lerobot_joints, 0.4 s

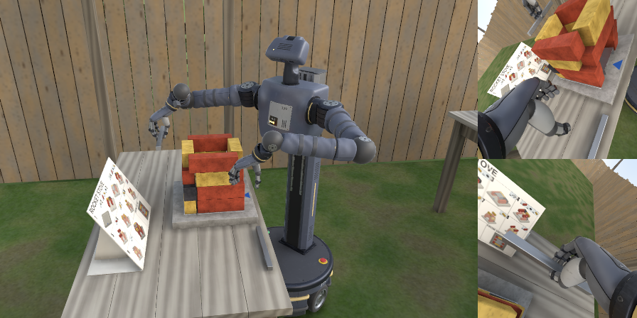R joints 70 59 -52 114 50 -110 76, 529 -347 308, 0 0 -100, 77 -64 0, 14, tips 16 31 124, 21 60 125, 4 60 125, -12 61 121, -28 55 109. L joints 84 54 -79 104 105 -64 -30, 508 152 251, 1 0 -100, -23 97 0, 69, tips 15 -5 124, 21 -89 126, 4 -89 125, -12 -89 121, -27 -91 108. Torso joints 648. Base. Camera 1464 1002 951, -66 -62 -43, -68 73 0
{"right_j1.pos": 70.5, "right_j2.pos": 59.2, "right_j3.pos": -51.5, "right_j4.pos": 114.1, "right_j5.pos": 49.6, "right_j6.pos": -109.5, "right_j7.pos": 76.3, "right_grip.pos": 15, "right_thumb_x.pos": 15.6, "right_thumb_y.pos": 30.7, "right_thumb_z.pos": 123.8, "right_index_x.pos": 21.3, "right_index_y.pos": 60.0, "right_index_z.pos": 125.3, "right_middle_x.pos": 4.1, "right_middle_y.pos": 60.0, "right_middle_z.pos": 125.5, "right_ring_x.pos": -12.5, "right_ring_y.pos": 60.8, "right_ring_z.pos": 120.9, "right_little_x.pos": -27.5, "right_little_y.pos": 55.5, "right_little_z.pos": 109.5, "left_j1.pos": 84.0, "left_j2.pos": 53.6, "left_j3.pos": -79.0, "left_j4.pos": 103.6, "left_j5.pos": 105.4, "left_j6.pos": -63.7, "left_j7.pos": -30.1, "left_grip.pos": 72, "left_thumb_x.pos": 15.2, "left_thumb_y.pos": -5.1, "left_thumb_z.pos": 124.0, "left_index_x.pos": 21.5, "left_index_y.pos": -88.8, "left_index_z.pos": 125.6, "left_middle_x.pos": 3.8, "left_middle_y.pos": -88.6, "left_middle_z.pos": 125.2, "left_ring_x.pos": -12.3, "left_ring_y.pos": -88.7, "left_ring_z.pos": 121.5, "left_little_x.pos": -27.0, "left_little_y.pos": -91.1, "left_little_z.pos": 108.5, "t1.pos": 647.8, "forward.pos": 0.0, "left.pos": 0.0, "turn_left.pos": 0.0}

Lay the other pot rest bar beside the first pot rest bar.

{"right_j1.pos": 94.1, "right_j2.pos": 51.3, "right_j3.pos": -71.9, "right_j4.pos": 119.5, "right_j5.pos": 64.4, "right_j6.pos": -116.0, "right_j7.pos": 95.7, "right_grip.pos": 0, "right_thumb_x.pos": 17.5, "right_thumb_y.pos": 56.2, "right_thumb_z.pos": 113.9, "right_index_x.pos": 20.2, "right_index_y.pos": 44.0, "right_index_z.pos": 119.1, "right_middle_x.pos": 4.0, "right_middle_y.pos": 50.4, "right_middle_z.pos": 121.4, "right_ring_x.pos": -12.3, "right_ring_y.pos": 59.3, "right_ring_z.pos": 120.2, "right_little_x.pos": -27.6, "right_little_y.pos": 55.4, "right_little_z.pos": 109.5, "left_j1.pos": 76.7, "left_j2.pos": 62.9, "left_j3.pos": -83.5, "left_j4.pos": 107.2, "left_j5.pos": 93.9, "left_j6.pos": -50.9, "left_j7.pos": -19.5, "left_grip.pos": 71, "left_thumb_x.pos": 15.1, "left_thumb_y.pos": -5.4, "left_thumb_z.pos": 124.0, "left_index_x.pos": 21.4, "left_index_y.pos": -89.1, "left_index_z.pos": 124.8, "left_middle_x.pos": 3.8, "left_middle_y.pos": -88.4, "left_middle_z.pos": 124.9, "left_ring_x.pos": -12.3, "left_ring_y.pos": -89.2, "left_ring_z.pos": 121.6, "left_little_x.pos": -27.0, "left_little_y.pos": -91.1, "left_little_z.pos": 108.5, "t1.pos": 649.3, "forward.pos": 0.1, "left.pos": 0.0, "turn_left.pos": 0.0}
